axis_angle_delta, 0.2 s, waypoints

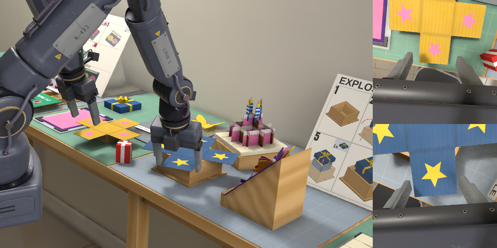R 497 -145 65, 27 23 -93, 66 -75 0, 87. L 392 189 88, 31 11 -95, 34 -94 0, 78. Camera -176 -1228 613, 51 80 -33, 85 -52 6

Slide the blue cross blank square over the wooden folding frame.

right position: -0.1 0.1 -0.8; rotation: -0.13 0.99 -0.04 0.1
left position: 0.0 0.0 0.0; rotation: -0.01 -0.34 0.94 0.1
